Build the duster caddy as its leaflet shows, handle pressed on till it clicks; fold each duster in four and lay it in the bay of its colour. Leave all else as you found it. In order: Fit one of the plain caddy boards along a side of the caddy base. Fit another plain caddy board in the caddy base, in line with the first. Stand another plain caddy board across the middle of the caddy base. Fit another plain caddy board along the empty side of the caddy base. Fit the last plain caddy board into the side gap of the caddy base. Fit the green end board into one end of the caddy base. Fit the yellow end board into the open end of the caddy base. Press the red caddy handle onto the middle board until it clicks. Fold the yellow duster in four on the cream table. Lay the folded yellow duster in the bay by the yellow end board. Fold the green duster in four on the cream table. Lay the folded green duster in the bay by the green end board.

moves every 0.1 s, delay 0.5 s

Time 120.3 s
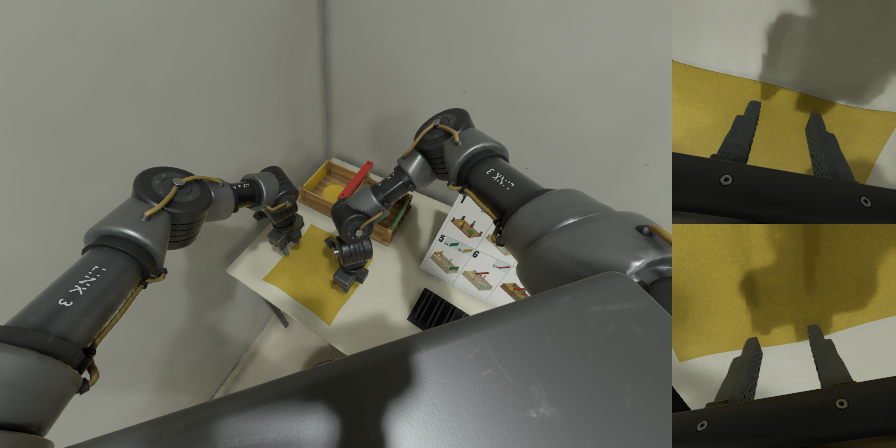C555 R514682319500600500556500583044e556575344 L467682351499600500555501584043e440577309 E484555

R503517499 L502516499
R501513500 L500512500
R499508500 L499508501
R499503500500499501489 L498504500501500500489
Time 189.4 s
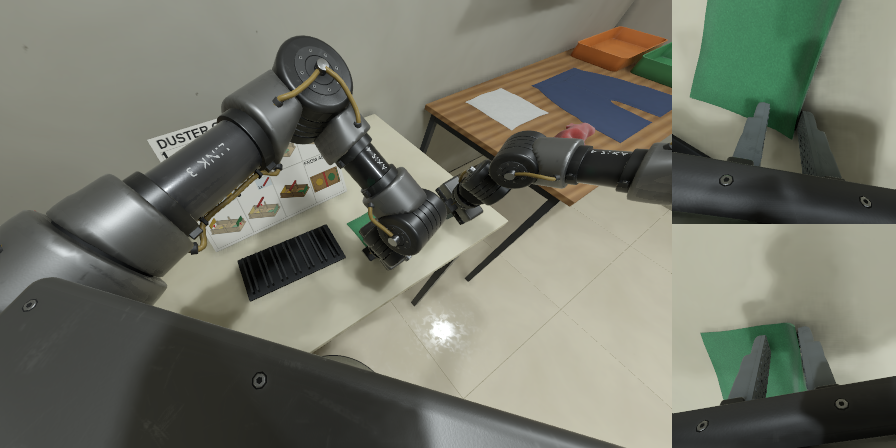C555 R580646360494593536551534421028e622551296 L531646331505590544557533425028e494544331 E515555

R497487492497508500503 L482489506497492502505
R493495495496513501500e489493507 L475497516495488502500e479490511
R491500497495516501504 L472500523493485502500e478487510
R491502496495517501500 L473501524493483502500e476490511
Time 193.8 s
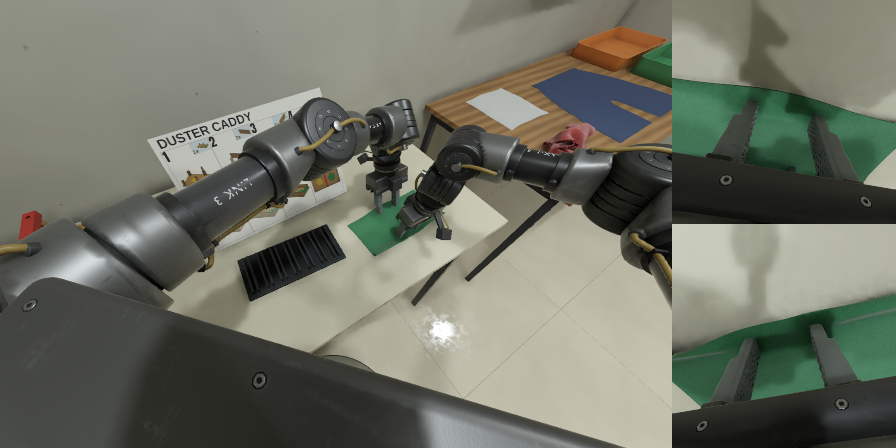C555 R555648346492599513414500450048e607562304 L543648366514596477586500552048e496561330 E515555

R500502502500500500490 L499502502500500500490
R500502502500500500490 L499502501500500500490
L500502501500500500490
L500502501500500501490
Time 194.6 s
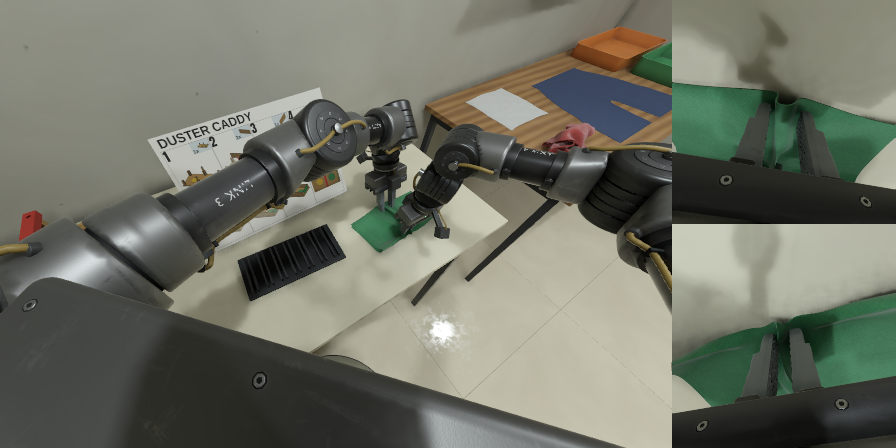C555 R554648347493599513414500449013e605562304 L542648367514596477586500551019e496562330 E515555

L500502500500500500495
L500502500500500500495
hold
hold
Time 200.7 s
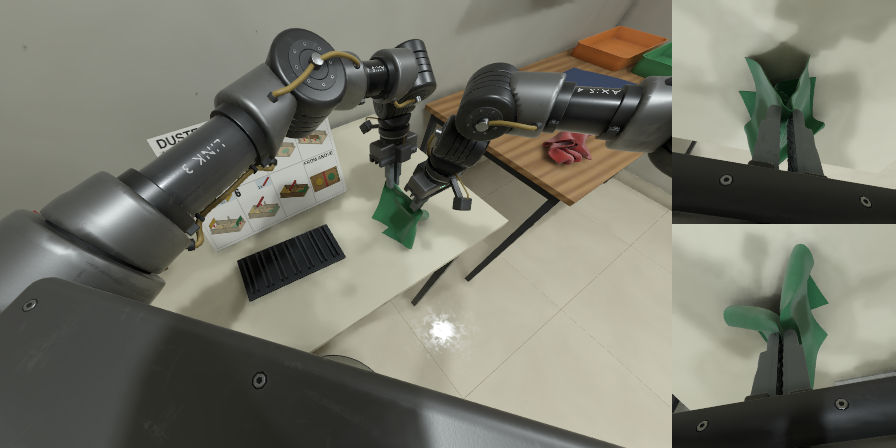C555 R554621346492599513414500448002e606535303 L542621365513597478585500553008e489541333 E515555

R482491467504488501500 L475492460504487501500e467486503
R482491469503489501500 L476493460503488501500e476489501
R485492474503490501500 L479495466502490501500e485493500
R490495483502493501500 L486496477501492501500
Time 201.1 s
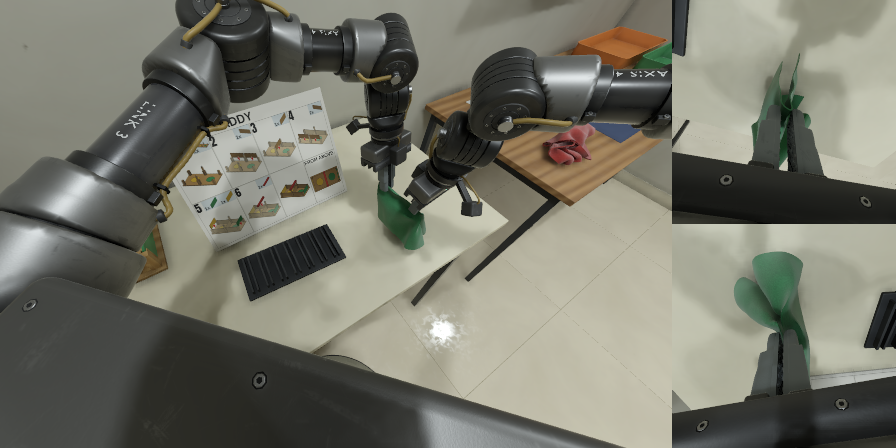C555 R548613335490598517423503437002e609529300 L533613352516598486575497566008e462533343 E515555

R495499492 L493499489500496501500
hold
R500500500500499500500
hold
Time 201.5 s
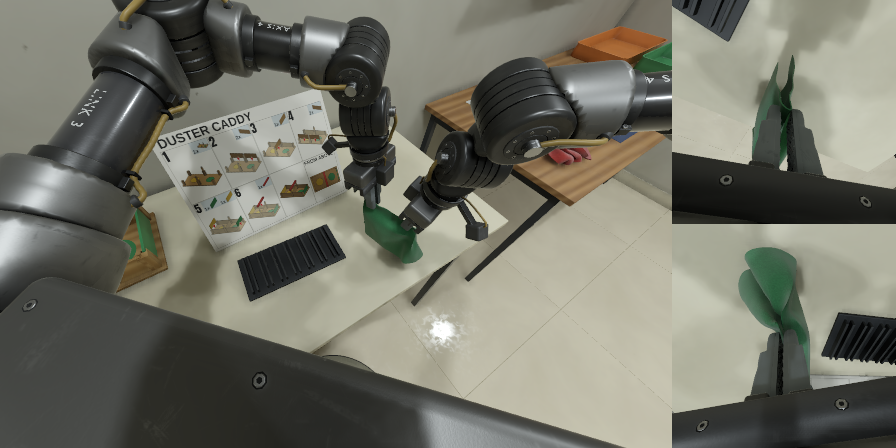C555 R541610323486597520433506426002e608526300 L524610337517598495563493577008e453529344 E515555

hold
hold
hold
L501501499
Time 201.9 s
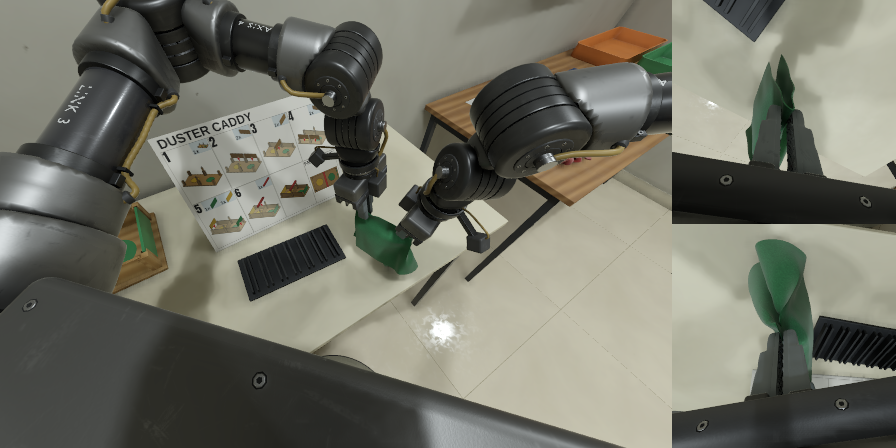C555 R538609318484596521437506422002e607525300 L520609331517599497558492581008e450528344 E515555

hold
L500500499
hold
hold
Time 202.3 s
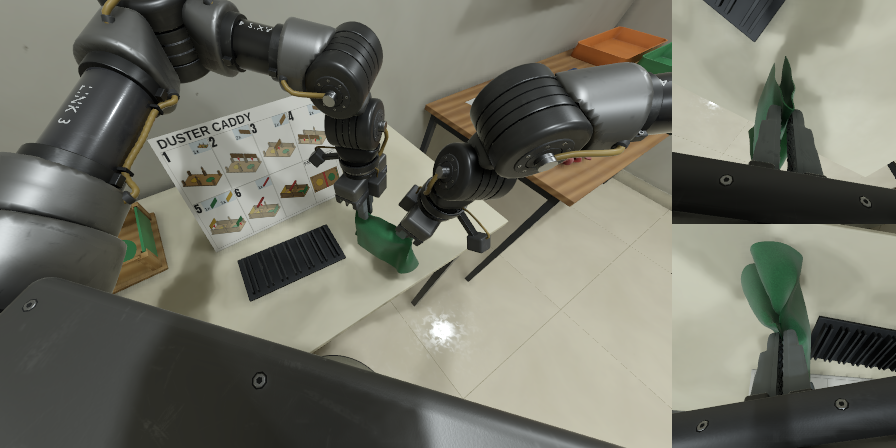C555 R538609318484596521438507422002e607525300 L520610331517599497558492581008e450528344 E515555

hold
hold
hold
hold
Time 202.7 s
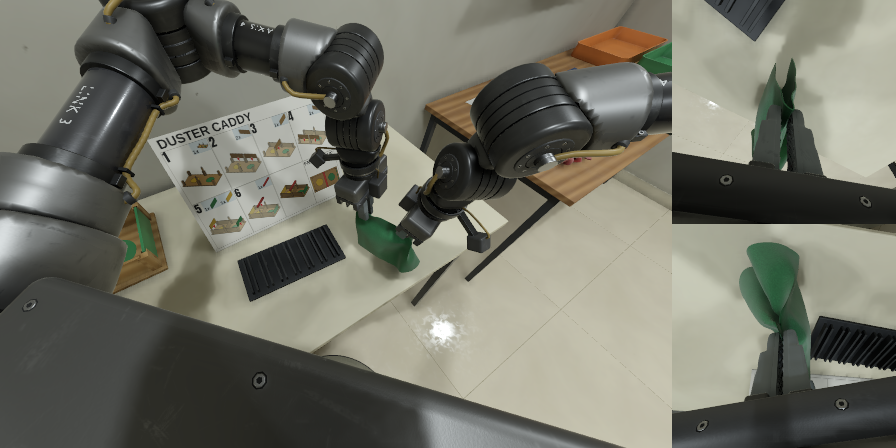C555 R538609318484596521438507422002e607525300 L521610331517599497558492581008e451528344 E515555

hold
hold
B500500503
B500500511
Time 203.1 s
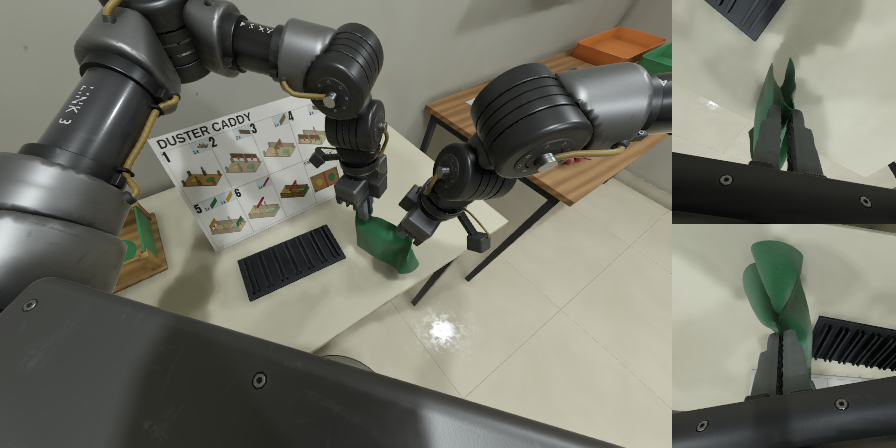C555 R538609318484596521438507422002e607525300 L521610331517599497558492581008e451528344 E515555

B500500521
B500500530
R498500501 L498500501 B500500539
B500500547
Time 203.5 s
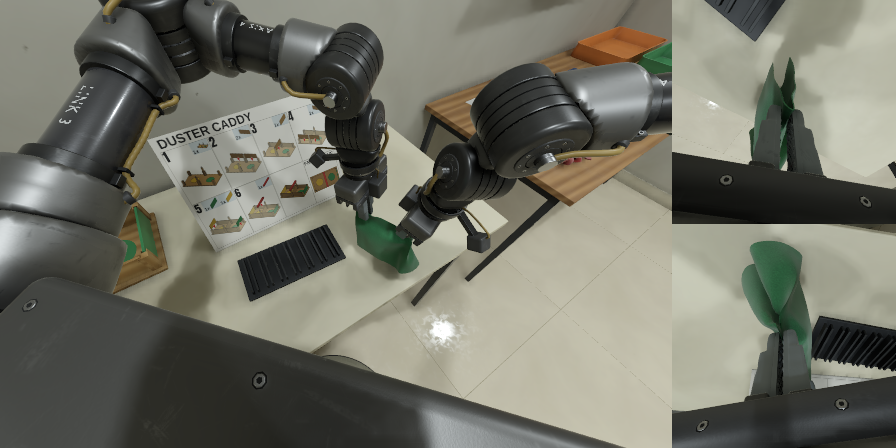C555 R538609318484596521438507422002e607525300 L521610331517599497558492581008e450528344 E515555

L499500500 B500500555
L499500499 B500500561
B500500566
R499499500 B500500572
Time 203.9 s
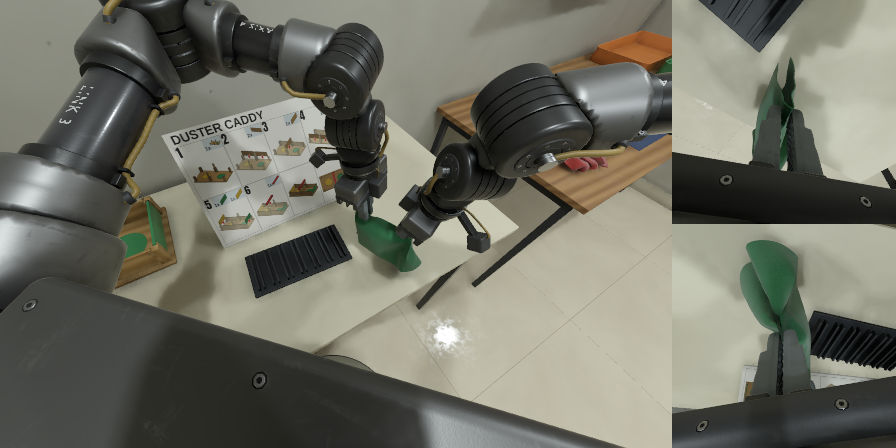C555 R538609318483596521438506422002e607525300 L520610331516599497558492581008e450528344 E515555

L499499500 B500500575
B500500579
R499500499 B500500581
B500500581
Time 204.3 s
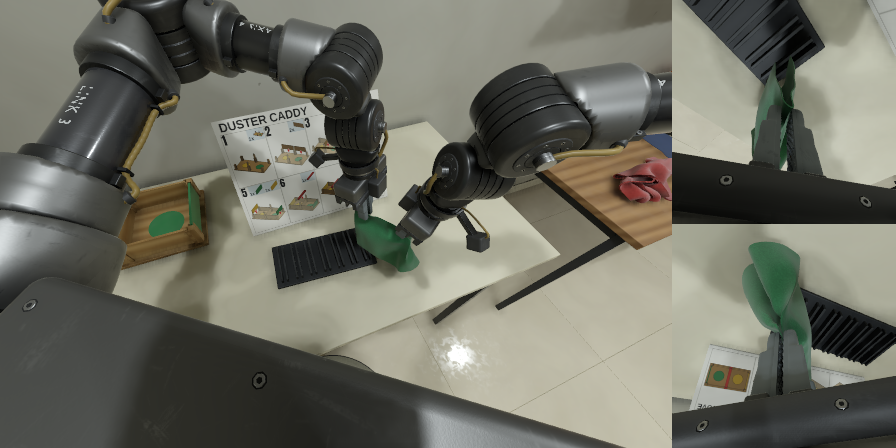C555 R538609318484596521438506422002e607525300 L520610331517599497558492581008e450528344 E515555

B500500580
B500500578
L500500499 B500500576
B500500573
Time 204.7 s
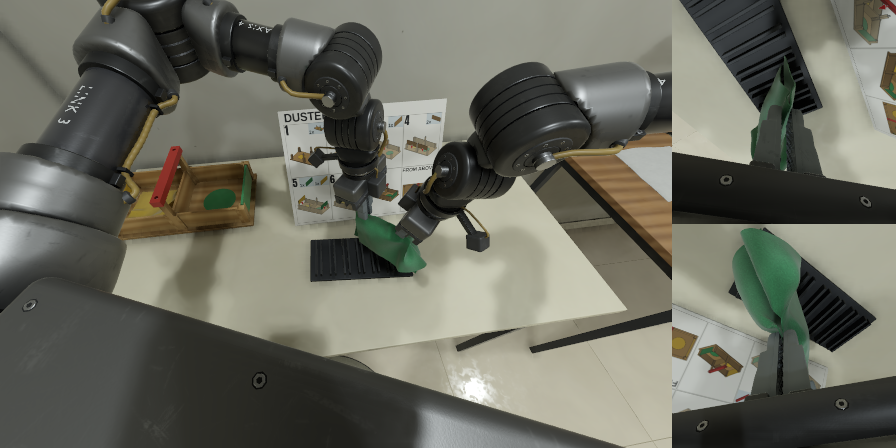C555 R538609319484596521438506422002e604525303 L520610331517599497558492581002e446528342 E515555

B500500569
B500500563
B500500556
B500500549
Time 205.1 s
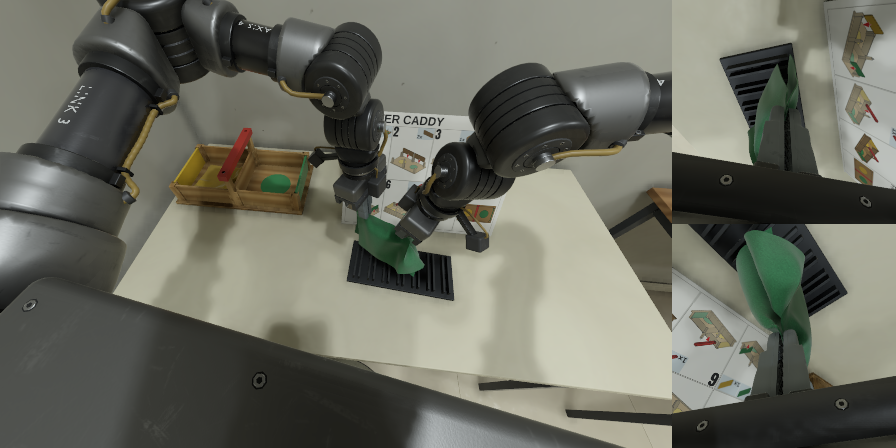C555 R538609318484596521438507422002e605525303 L520610331517599497558492581002e447528342 E515555

B500500540
L501500500 B500500532
L502500500 B500500524
R502500499 B500500514
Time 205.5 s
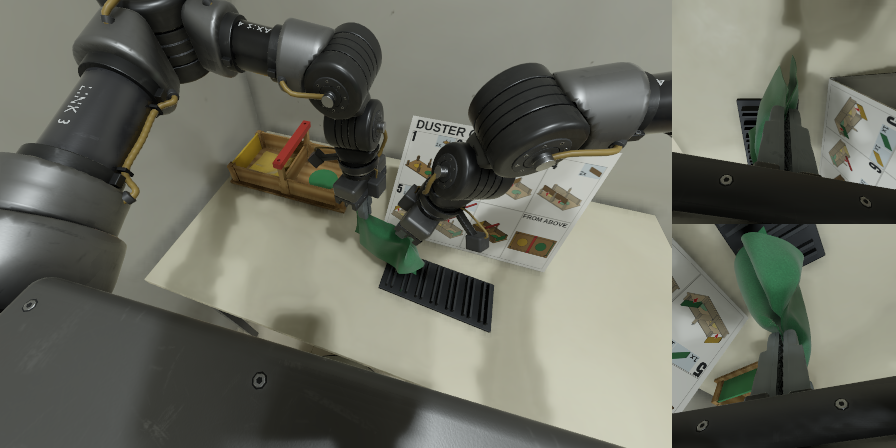C555 R538609318484596521438507422002e606525302 L520610331517599497558492581002e448528343 E515555

hold
hold
L501500499
hold
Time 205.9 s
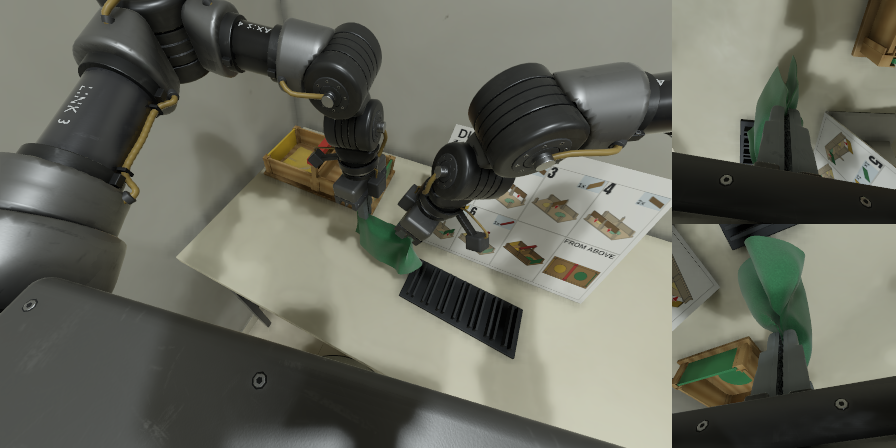C555 R538609318484596521438507422002e607525301 L520610331517599497558492581002e450528344 E515555

hold
hold
hold
hold
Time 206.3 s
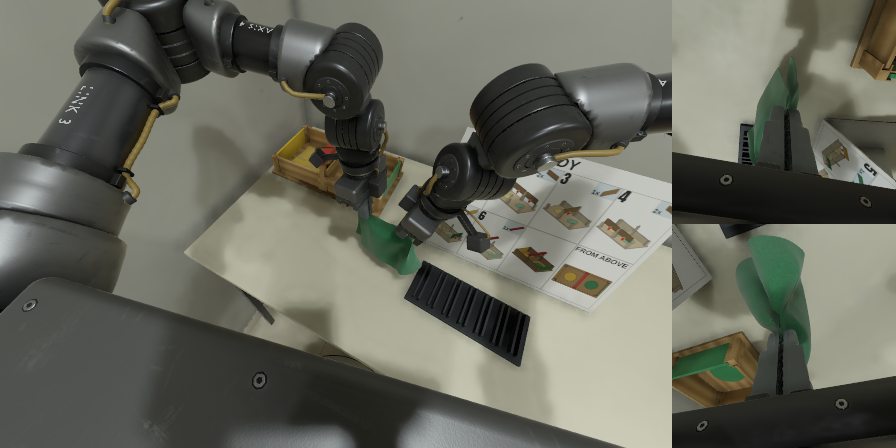C555 R538609318484596521438507422002e607525300 L520610331517599497558492581002e451528344 E515555

hold
hold
hold
hold
